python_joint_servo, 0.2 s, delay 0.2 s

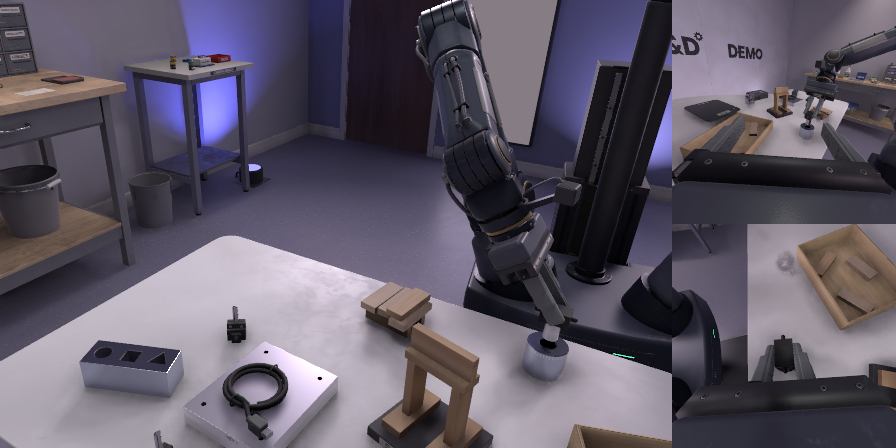R joints 11 10 20 111 16 52 98, 404 -92 101, 9 60 -80, 99 -16 -1, 25. L joints 15 2 -15 125 72 78 45, 387 175 185, 45 -89 -7, -89 -45 0, 110. Torso joints 405. Base. Camera 1050 -164 493, -84 -32 -43, -37 93 3
right.servo_j([0.201, 0.181, 0.353, 1.945, 0.271, 0.907, 1.704])
right.gripper.move(0.025)
left.servo_j([0.260, 0.037, -0.266, 2.186, 1.258, 1.368, 0.781])
left.gripper.move(0.110)
torso.move(0.405)
base.move(0.000, 0.000, 0.000)

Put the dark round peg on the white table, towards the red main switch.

right.servo_j([0.198, 0.171, 0.354, 1.935, 0.272, 0.925, 1.713])
right.gripper.move(0.019)
